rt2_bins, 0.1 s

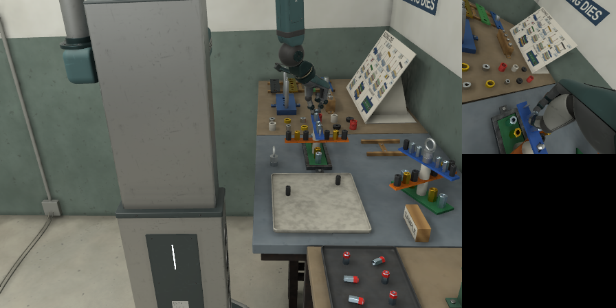R 313 -420 138, 0 0 -100, 49 -87 0, 1, tips 15 35 124, 16 58 126, 7 44 63. Base. Camera -1009 -222 662, 89 6 -46, 5 -100 -4

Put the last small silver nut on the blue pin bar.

0 128 128 128 128 128 128 255 128 128 128 128 128 128 128 128 128 128 128 128
